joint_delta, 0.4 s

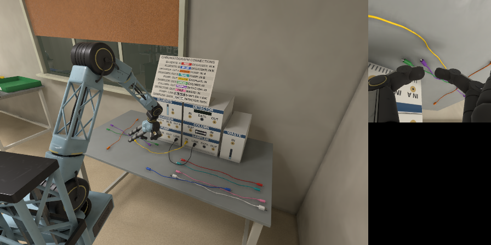R joints 11 25 -7 112 33 39 -154, 689 -104 95, 22 24 -95, -38 91 14, 18, tips 0 -22 157, 30 125 157, 0 20 160, -30 124 157. Torso joints 395. Base. Camera -340 -492 774, 88 13 -45, 16 -99 4

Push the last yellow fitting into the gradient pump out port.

R463522564489513466430499t500500500i500500500m500500500r500500500 T501
